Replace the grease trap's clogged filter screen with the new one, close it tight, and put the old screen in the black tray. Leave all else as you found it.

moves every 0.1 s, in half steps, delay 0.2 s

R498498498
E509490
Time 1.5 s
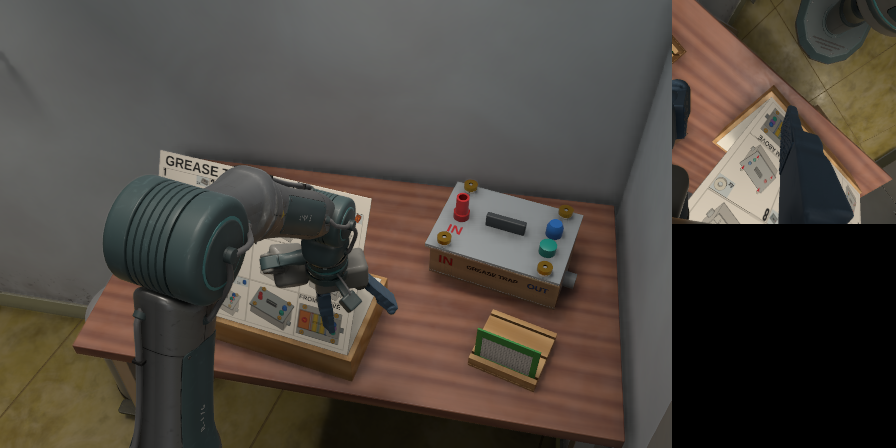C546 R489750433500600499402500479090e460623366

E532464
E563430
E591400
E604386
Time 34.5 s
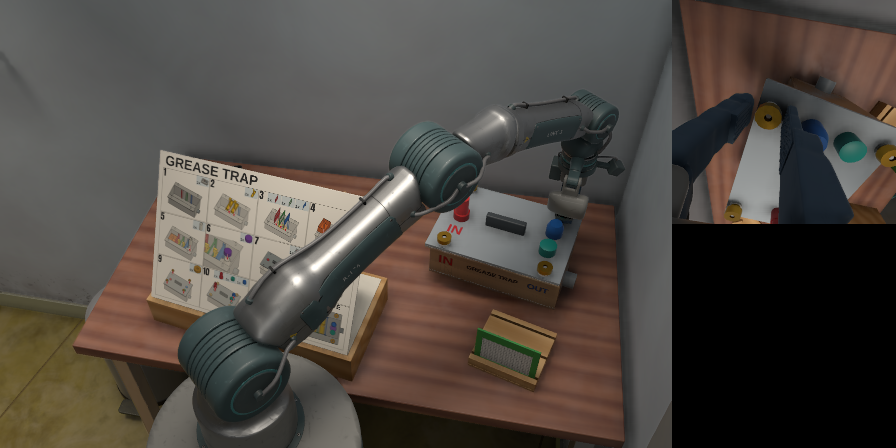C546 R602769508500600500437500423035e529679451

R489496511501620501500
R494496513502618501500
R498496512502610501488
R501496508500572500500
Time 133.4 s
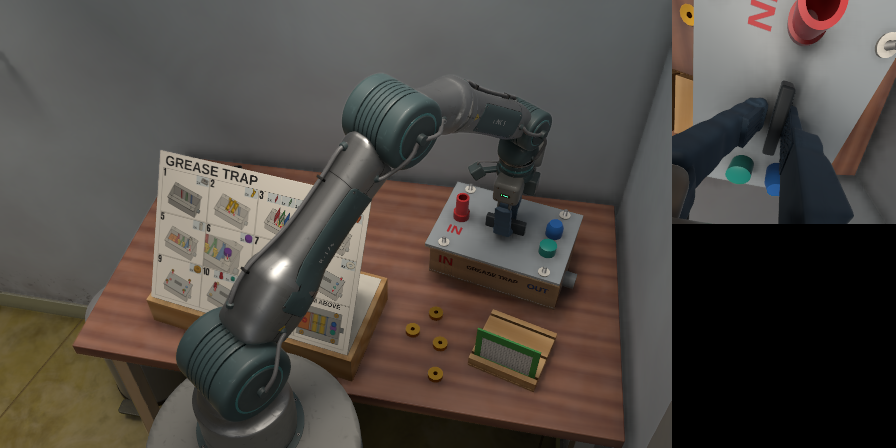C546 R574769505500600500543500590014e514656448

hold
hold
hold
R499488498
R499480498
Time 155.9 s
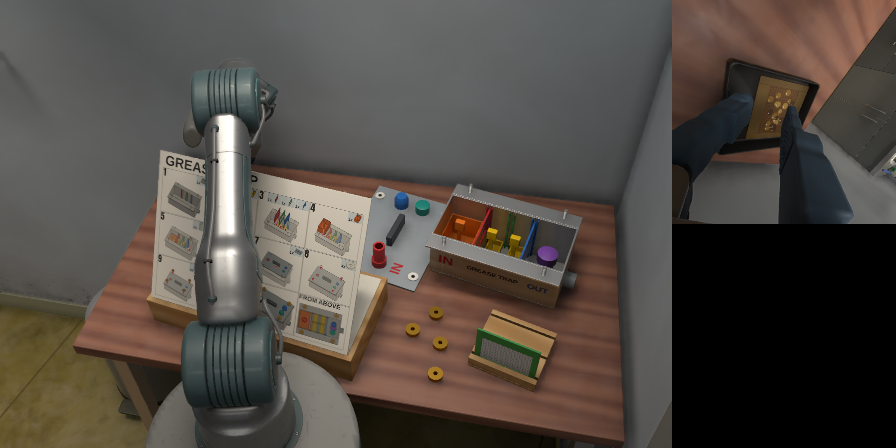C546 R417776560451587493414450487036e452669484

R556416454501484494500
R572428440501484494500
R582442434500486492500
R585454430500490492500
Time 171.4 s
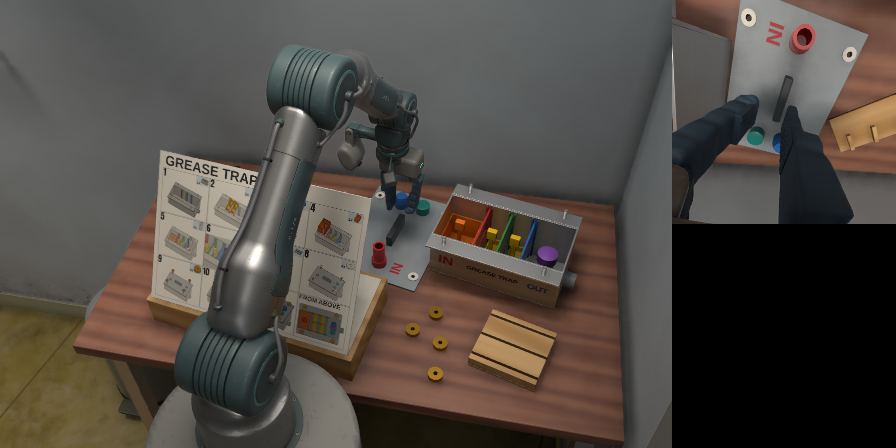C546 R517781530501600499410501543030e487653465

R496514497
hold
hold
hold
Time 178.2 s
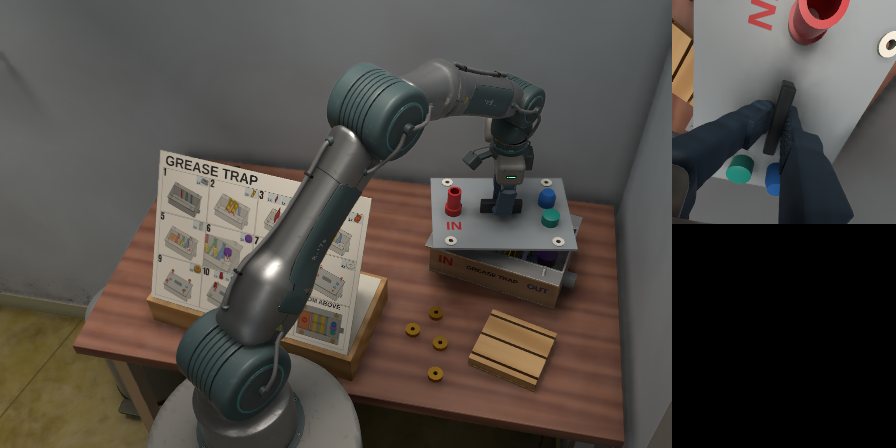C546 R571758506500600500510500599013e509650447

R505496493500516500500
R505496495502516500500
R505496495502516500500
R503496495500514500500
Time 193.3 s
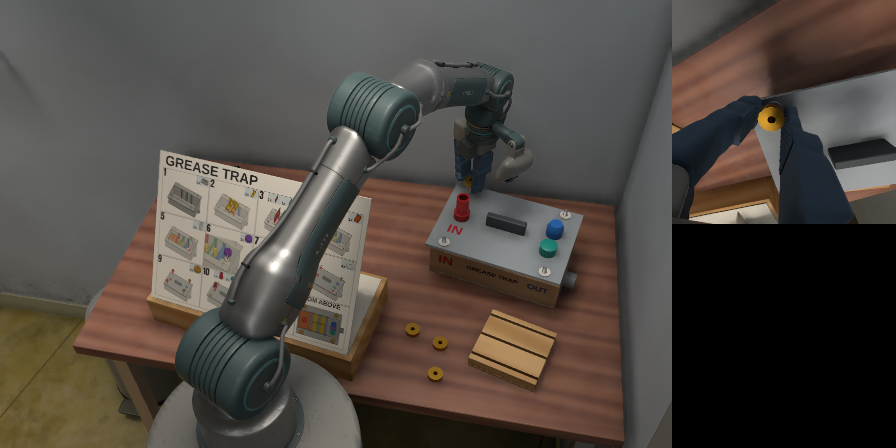C546 R562767530500600500557500418027e508663461

R497506498
R498504499
hold
hold
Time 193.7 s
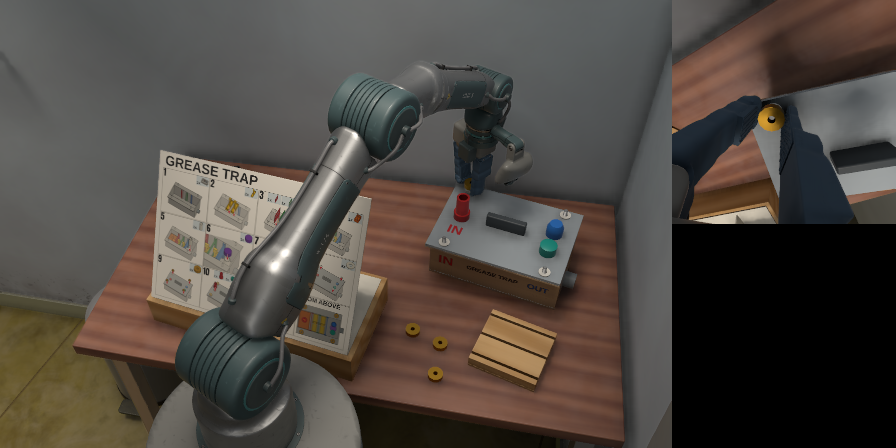C546 R562769530500600500557500418027e508664462

R493500495500548500500
R487500494500594500500
R485500494500620500500
R484500497500622500500
R484500501502624500500
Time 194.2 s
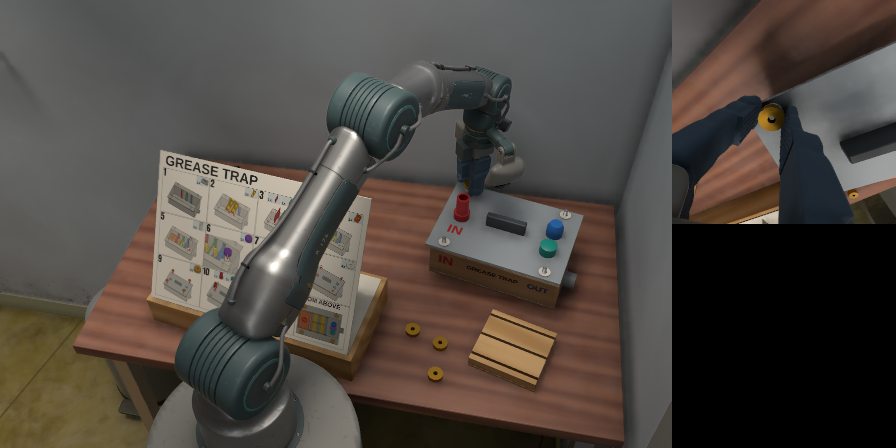C546 R560769529500600500520500402027e507662461

R484500504502624502500
R486500507501622502500
R487500510501622502500
R491500511501622501500
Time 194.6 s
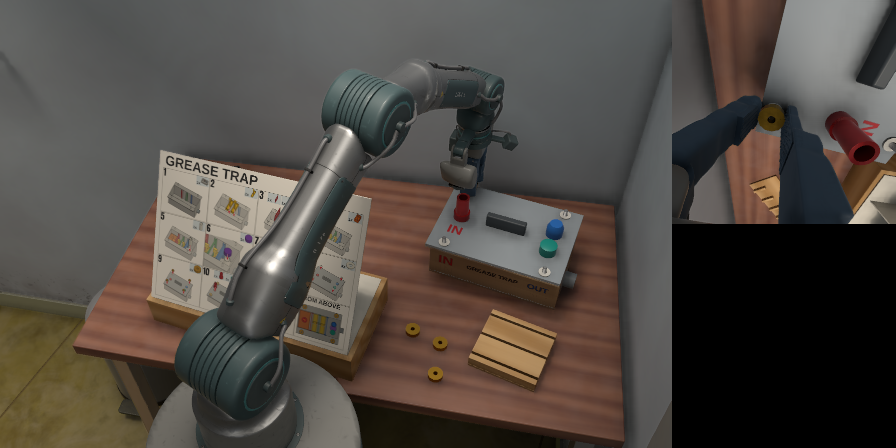C546 R558769530501600500439500421027e506662462

R494500513502624501500
R497500514502624501500
R500500514502622500500
R503500512502622500500
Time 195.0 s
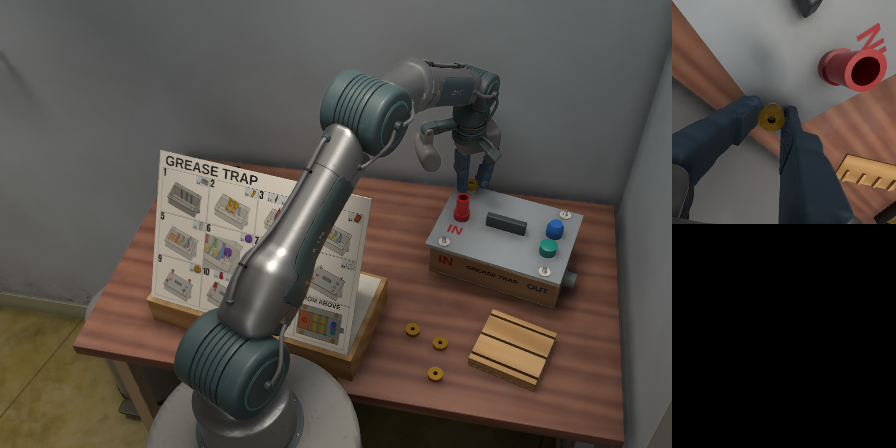C546 R556769532500600499400500495027e505663463

R505500511502622499500
R509500509503624501500
R509500508503616500500
R508500503503576500500
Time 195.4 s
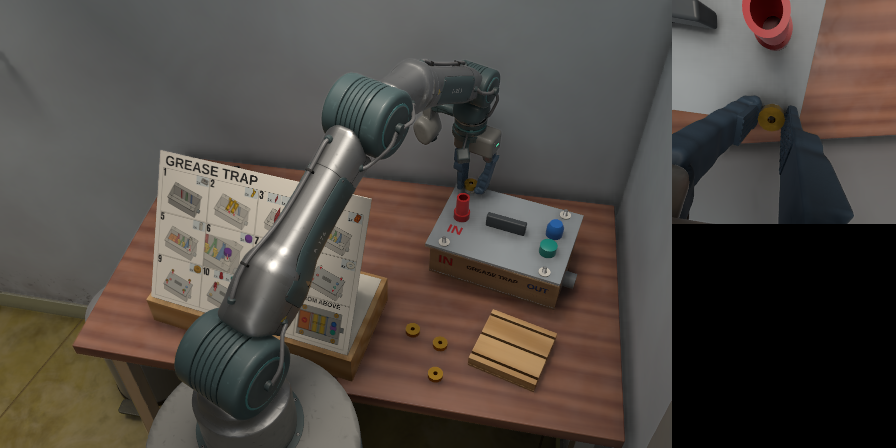C546 R557769535500600499430501572027e506666465

hold
hold
hold
R497500501501500498510
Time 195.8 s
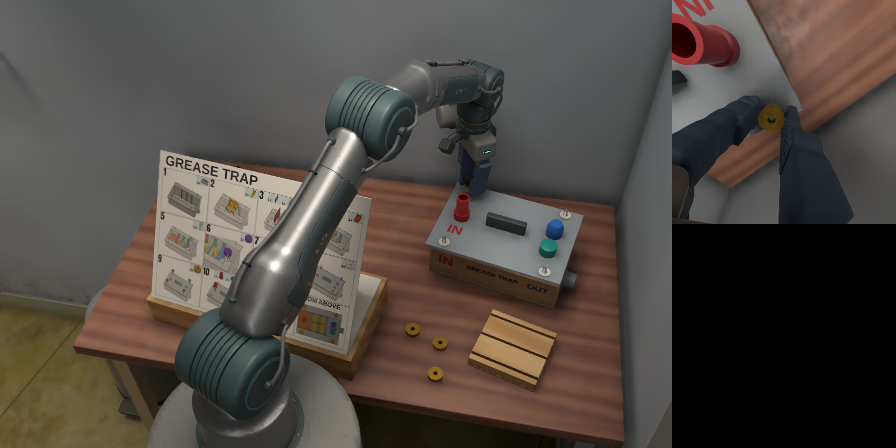C546 R558769536500600500467500595027e507667465

R496498505501500498508
hold
R497498501502494501500
R494496494502458501500
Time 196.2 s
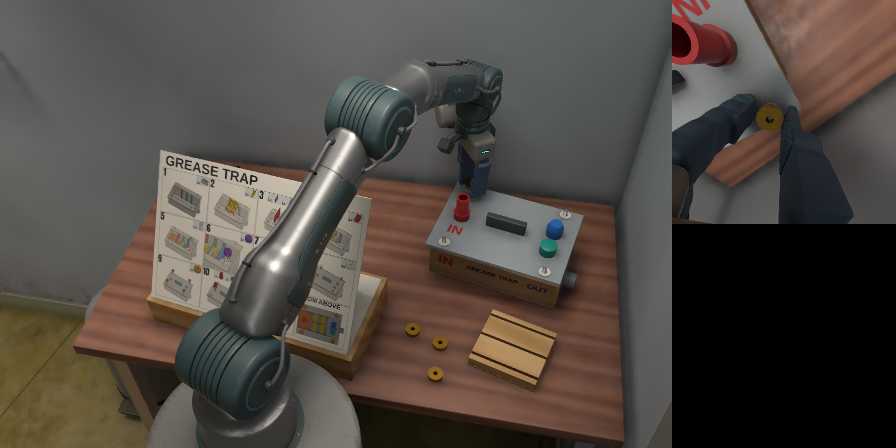C546 R558769537500600499467501594035e506667466

R489494488500416500500
R484494486500392500500
R486498485500388500500
R490498484500388500500
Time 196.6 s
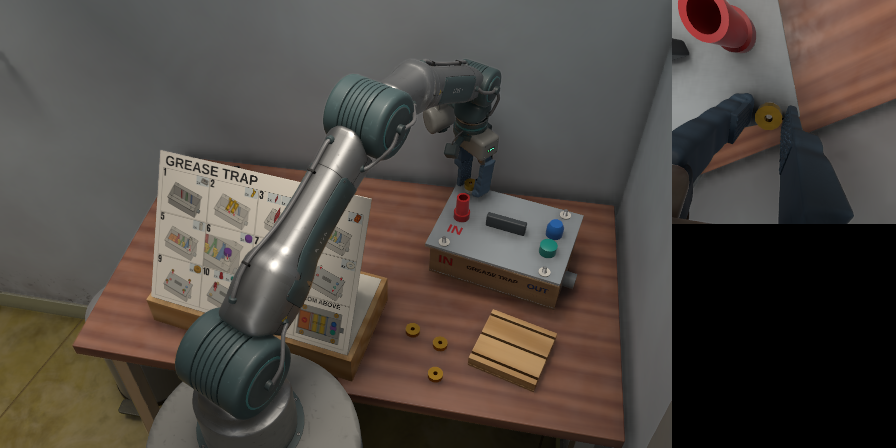C546 R556769535500600500421500562035e506665465

R495496482499388498500
R496496480499388498500
R499498480500388500500
R502498480500388500500
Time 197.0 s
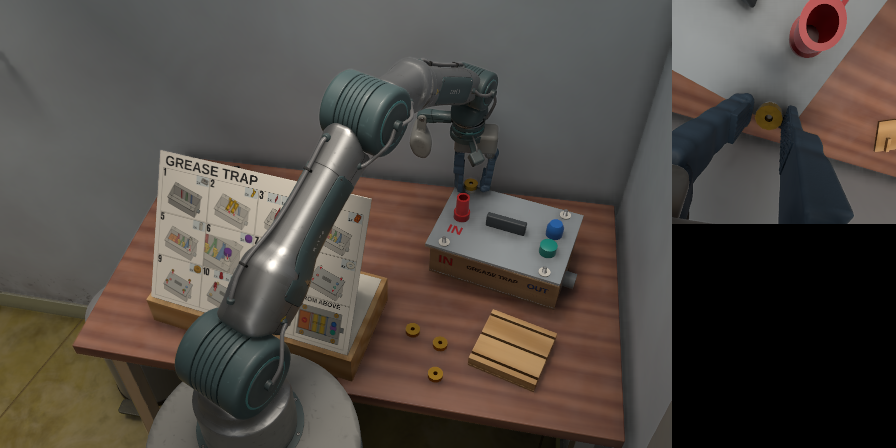C546 R555769533500600500400500497035e505662463

R506496483500388500500
R508496486500388500500
R509496487500388500500
R513498488499388499500
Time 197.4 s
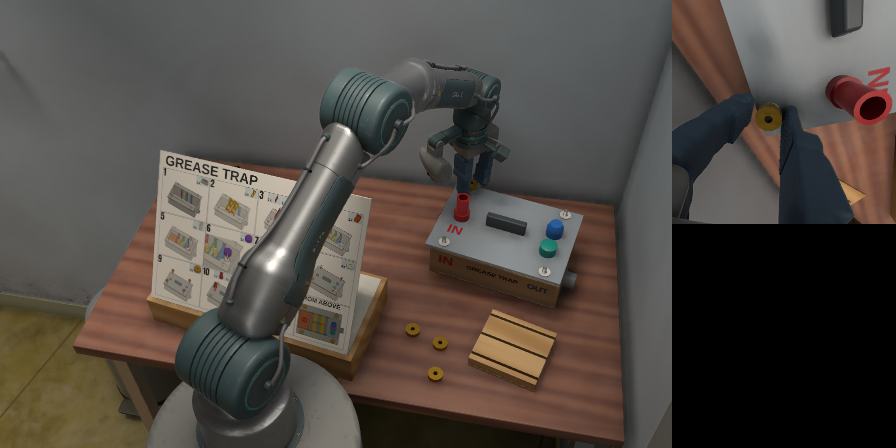C546 R557769530500600500431500427035e506661461

R514496491499388498500
R516498496499388498500
R514496500502396500488
R508496502500432500500
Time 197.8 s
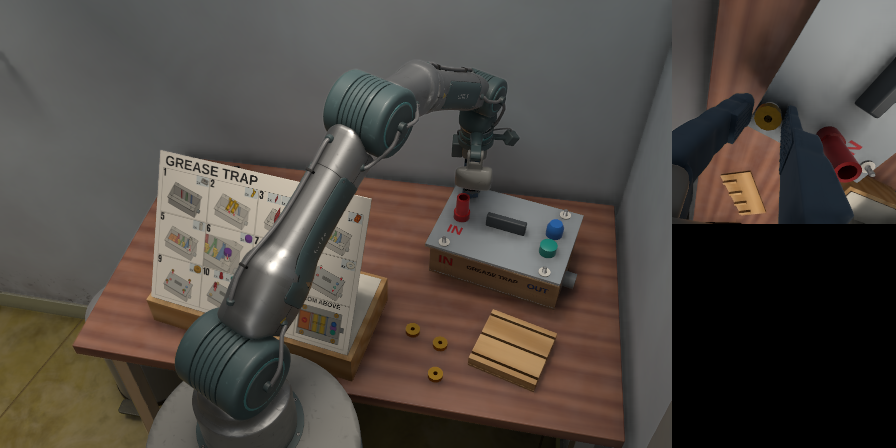C546 R560769528500600499503499400035e507662461

R499496504500472500500
hold
R496498499501508498500
R492498497500544500500
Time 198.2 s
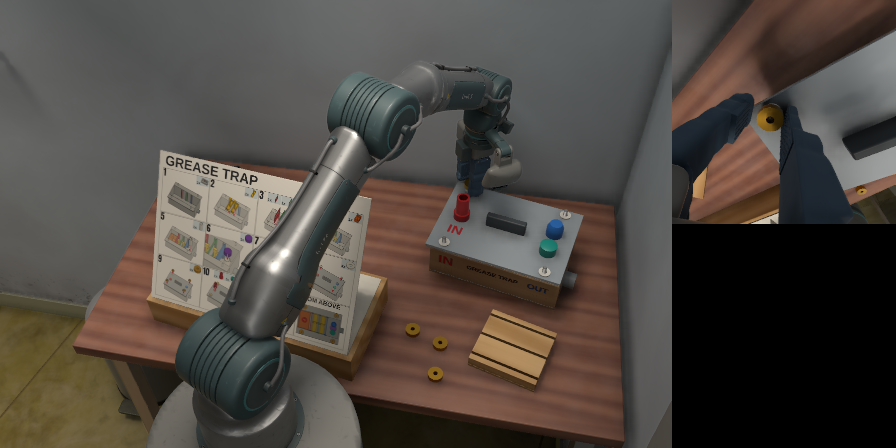C546 R561769529500600500533500406035e508663461

R489498496500584500500
R484498498502608500500
R484498501502612500500
R486498502500612502500
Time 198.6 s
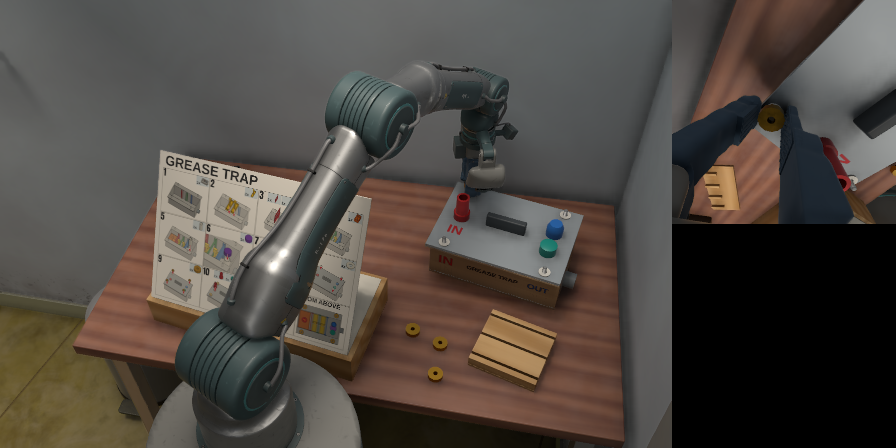C546 R559769529501600500475500403027e507662461

R487498505501612502500
R488498507501612502500
R490498509501612501500
R493498510502612501500
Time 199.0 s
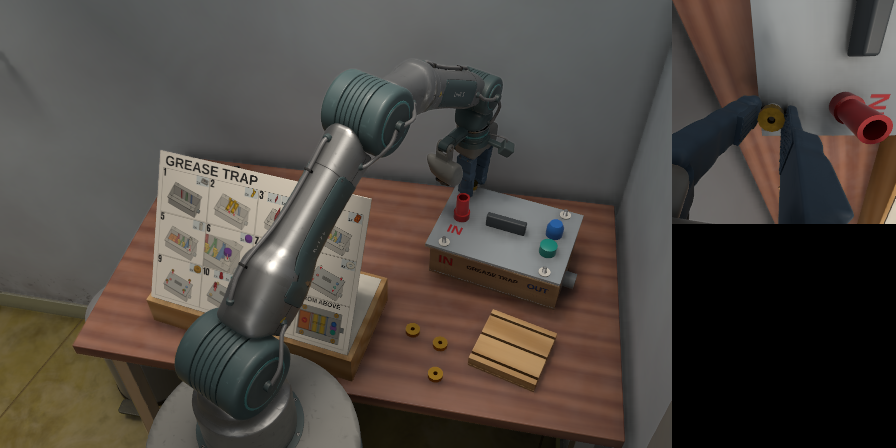C546 R557769531500600499419500441027e506662462

R495496511502612501500
R499496512502612500500
R502496512502612500500
R504496512502612500500
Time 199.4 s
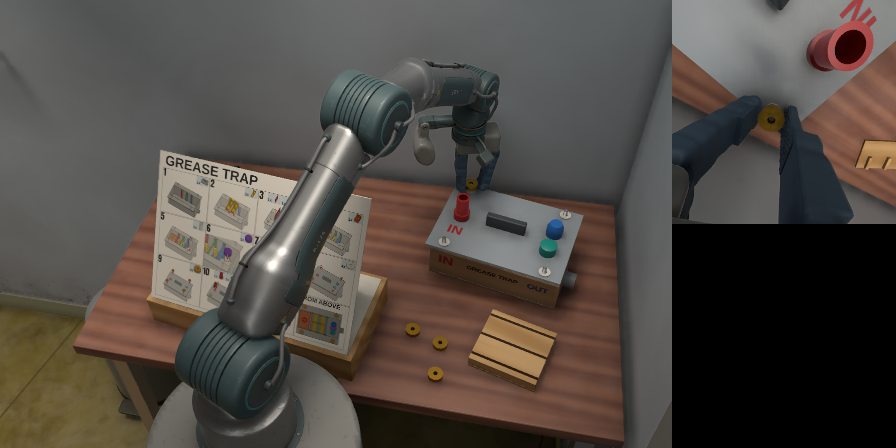C546 R556769533500600499401500515027e505663463

R506496511502612499500
R507496507502610499500
R508496506503604500500
R506496502503568500500
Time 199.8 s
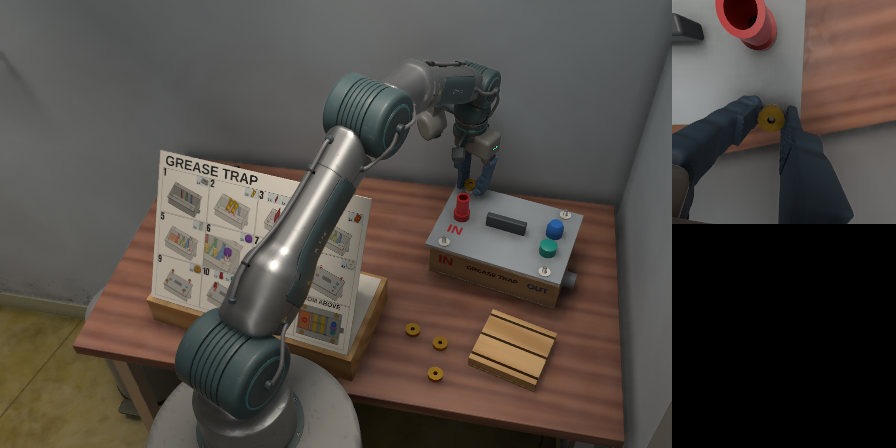C546 R558769536500600499449501586027e506666465

R503496499503528499500
hold
hold
R497496501500500500510
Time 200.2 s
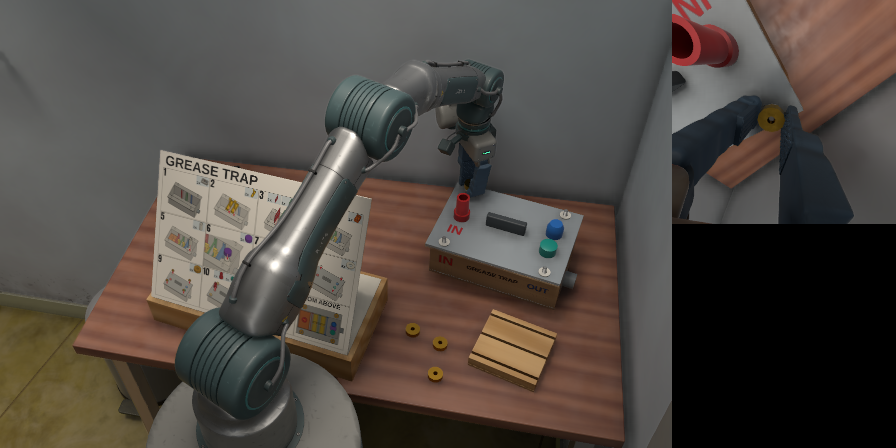C546 R559769536500600500468500595027e507666465

R497496503500500500508
R496496505
R496496501500492500500
R491498495500456500500
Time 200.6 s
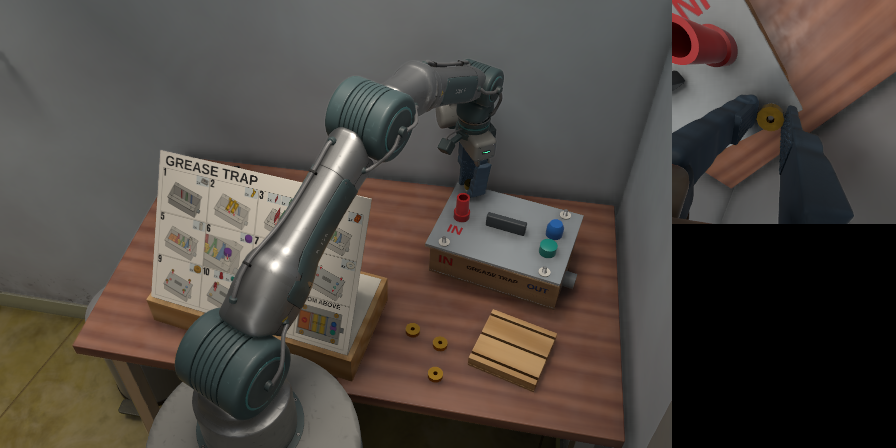C546 R558769537500600500468500595035e507667465

R489496490501416498500
R486496487501392498500
R487496484500388500500
R489498483500388500500
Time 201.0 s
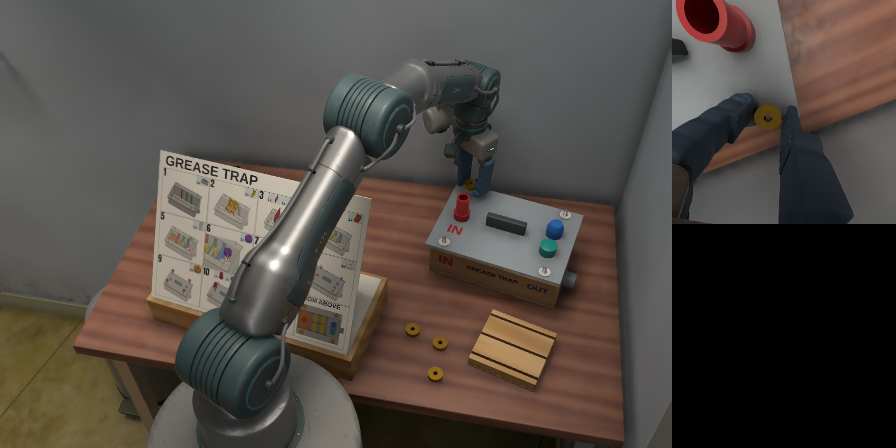C546 R557769536500600500428500569035e505665465

R493498481500388500500
R497496480500388500500
R501496480500388500500
R504496482500388500500
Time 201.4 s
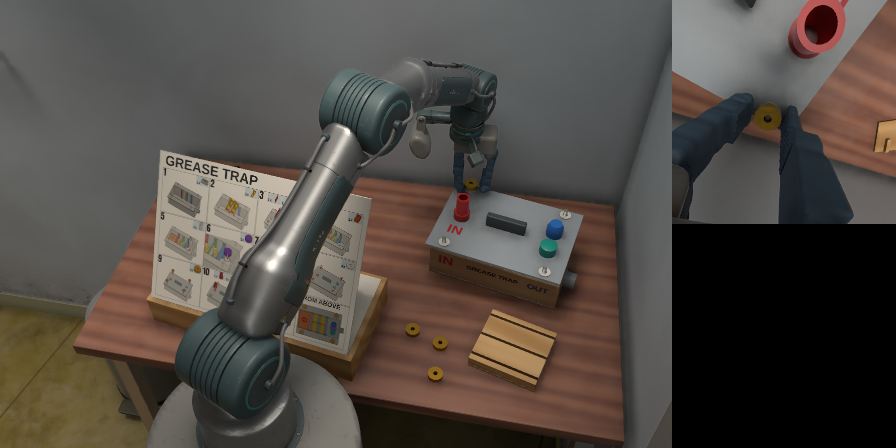C546 R555769533500600500400500497035e505662463

R506498483498388498500
R506498485499388497500
R509496487498388499500
R512496489500388500500
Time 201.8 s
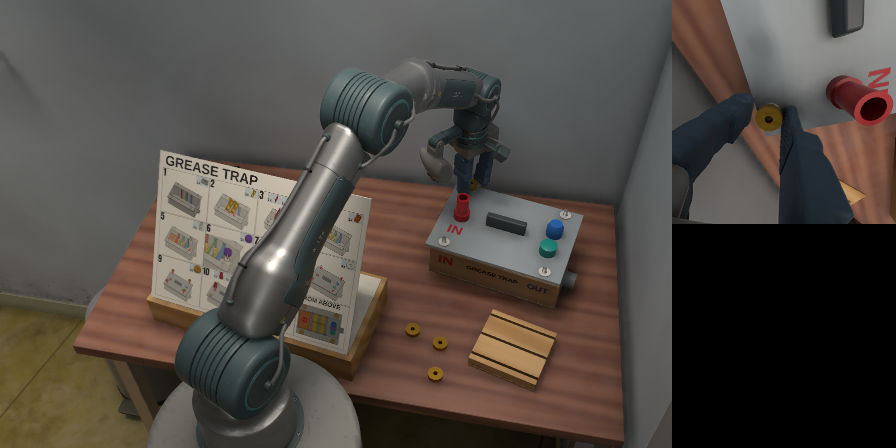C546 R557769530500600500431500427035e505661461

R515498490500388500500
R515498494500388500500
R514496500500396498488
R508496504500432498500
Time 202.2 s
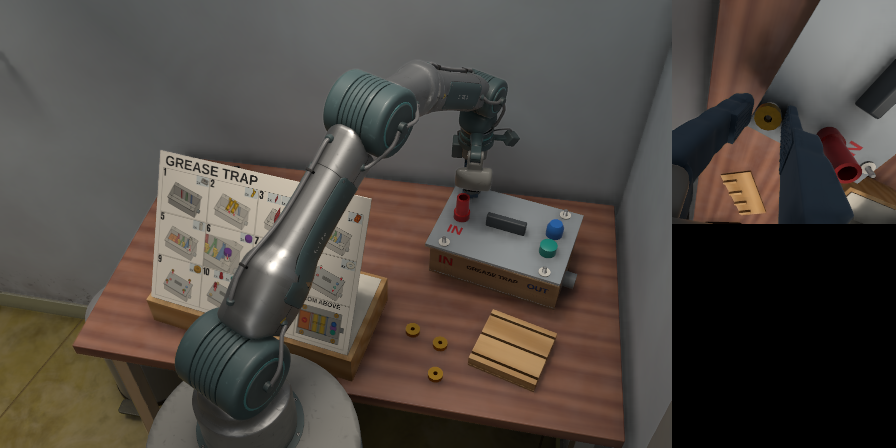C546 R560769528500600500503500400035e507662461

R499496504500472500500
hold
R495496496500508500500
R491496495500544500500
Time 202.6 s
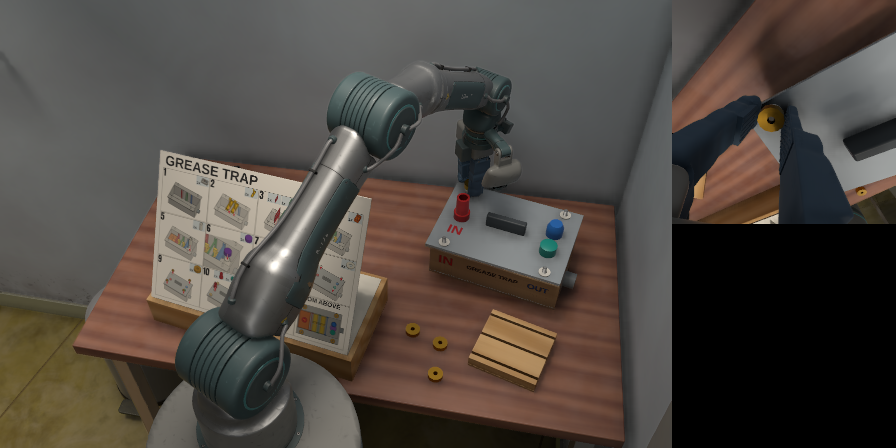C546 R561769530500600500533500406027e508663461

R487498496500584500500
R484498496500608500500
R484498499500614500500
R484498502502614502500
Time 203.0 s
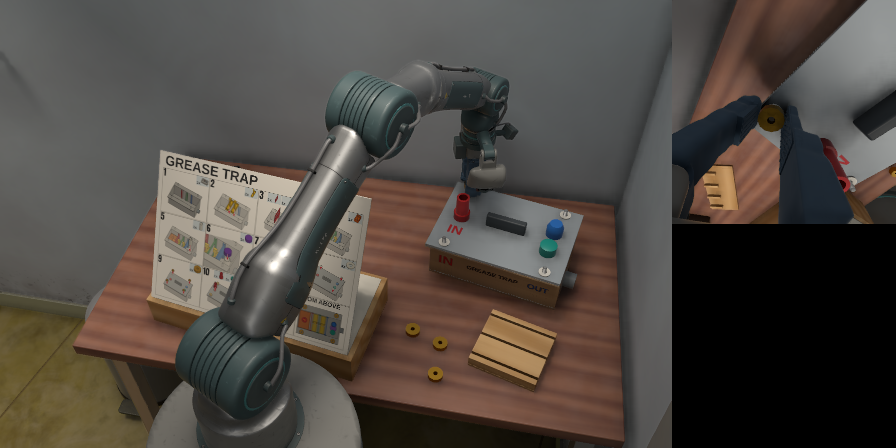C546 R559769529500600500476500403027e507662461

R485498505503612501500
R488498507501612502500
R490498509501612501500
R493498510502612501500
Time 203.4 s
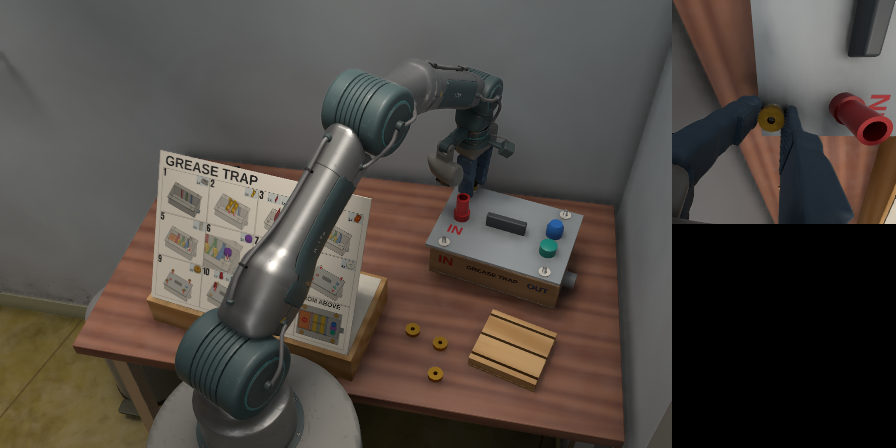C546 R557769531500600500420500441027e506662462

R495496511502612501500
R499496512502612500500
R501496512502612500500
R504496512502612500500
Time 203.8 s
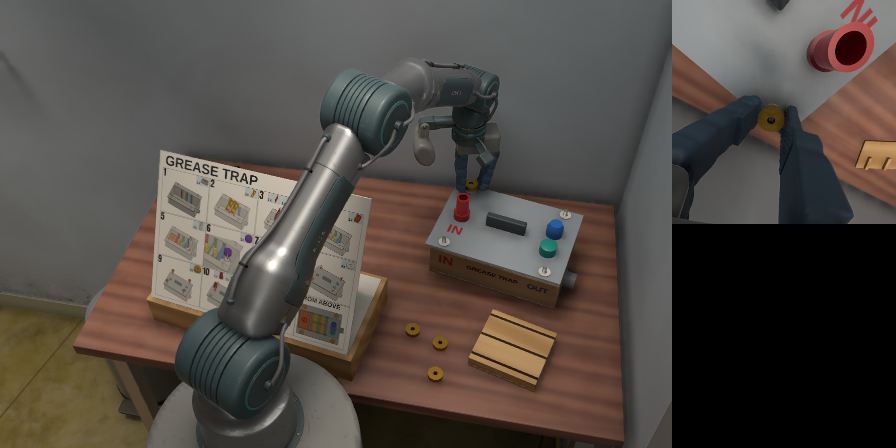C546 R556769533500600499401500515027e505663463

R506496511503612501500
R509496506503612501500
R510496505503604500500
R506496502500568500500
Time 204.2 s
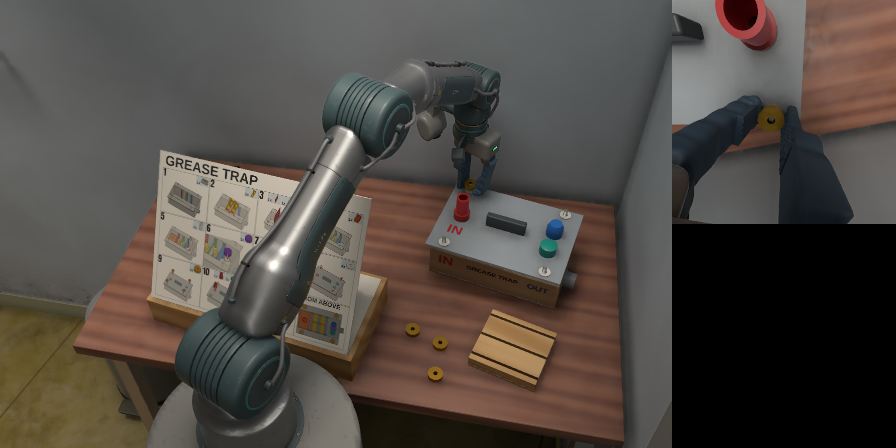C546 R558770536500600500449500586027e506666465

R503496499500528500500
hold
hold
R497496501501500498510
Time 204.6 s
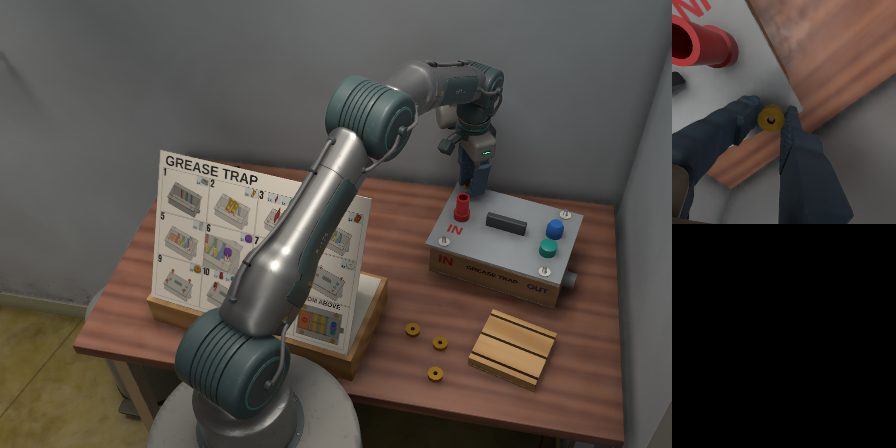C546 R558770536500600499468500595027e507667465

R497496503501500498508
R496496505
R496498501500492500500
R492498493500456500500
R487496489500414500500
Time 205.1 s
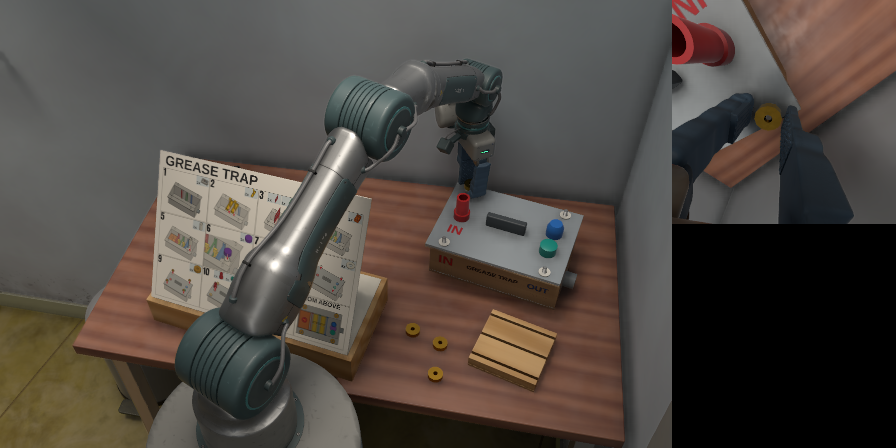C546 R558770537500600500467501594035e506667465

R486496487500392500500
R486496485500388500500
R491498481500388500500
R493496481500388500500
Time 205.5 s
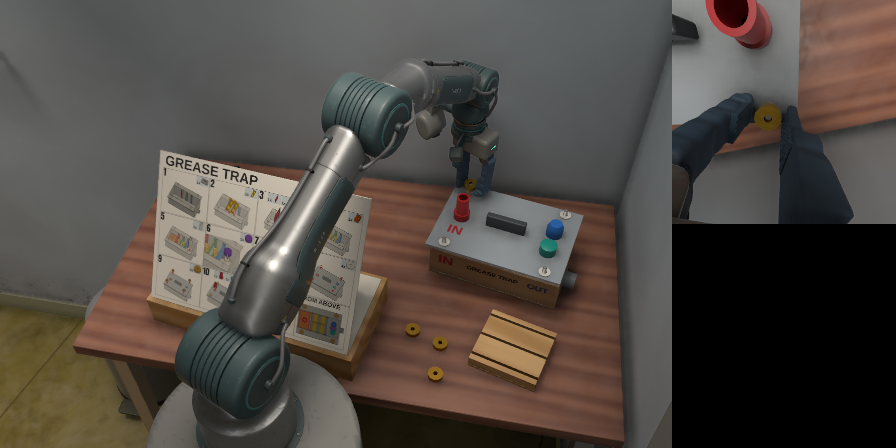C546 R556770535500600500411500545035e505664464

R497498480500388500500
R501496482500388500500
R504496482500388500500
R506496483500386498500
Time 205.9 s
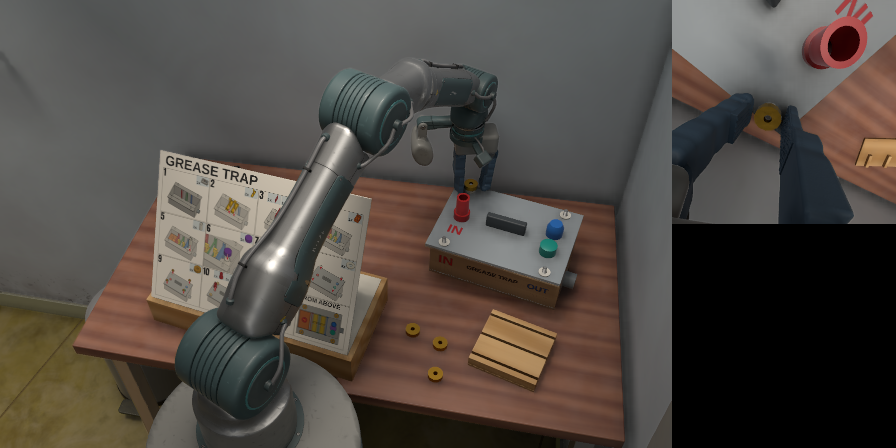C546 R556769531500600500405500468035e505662462

R507498484501386498500
R510498485498388499500
R513496491499388499500
R515498493499388498500
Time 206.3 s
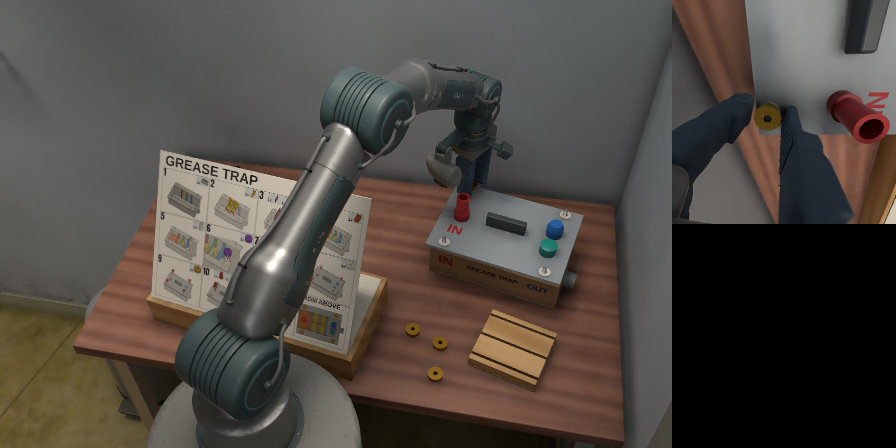C546 R557769529500600500448500415035e506661461

R515496494500388500500
R514496498500396500488
R508496502500432500500
R499498504500472498500
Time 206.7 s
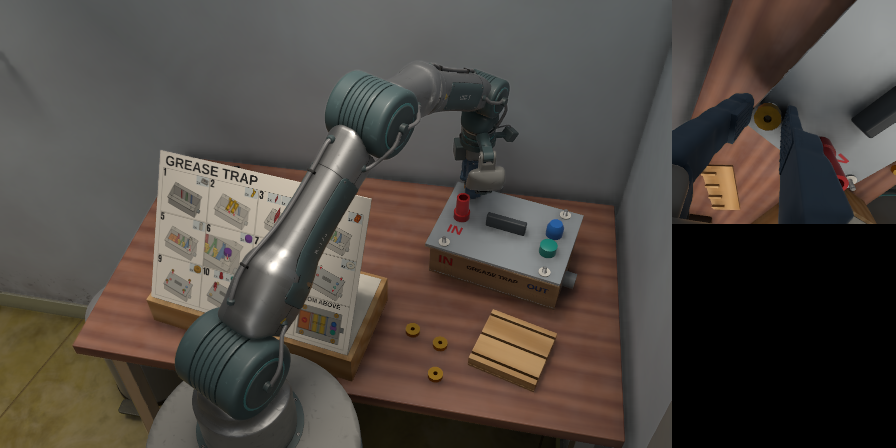C546 R561769528499600500522500402035e508662461

R496498501
R495496496500508500500
R491496495500544500500
R487496495500584500500
